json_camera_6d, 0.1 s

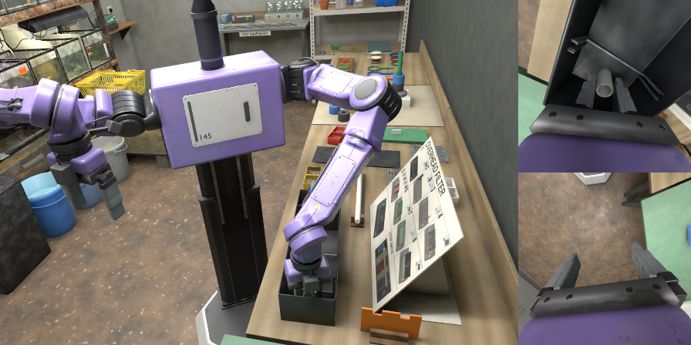R -316 66 732, 10 84 53, 90 15 -40, 94. L 118 304 899, 10 84 53, 99 -16 6, 33. Base. Camera 791, -10 -84 -53
{"right": {"position": [-0.316, 0.066, 0.732], "rotation": [0.417, -0.519, 0.746, 0.903, 0.146, -0.403], "gripper": 0.094}, "left": {"position": [0.118, 0.304, 0.899], "rotation": [-0.139, -0.520, 0.843, 0.985, -0.159, 0.064], "gripper": 0.033}, "base": [0.000, 0.000, 0.000]}

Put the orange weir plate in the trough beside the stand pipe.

{"right": {"position": [-0.316, 0.066, 0.732], "rotation": [0.417, -0.519, 0.746, 0.903, 0.146, -0.403], "gripper": 0.094}, "left": {"position": [0.118, 0.303, 0.899], "rotation": [-0.139, -0.521, 0.842, 0.985, -0.160, 0.064], "gripper": 0.041}, "base": [0.000, 0.000, 0.000]}
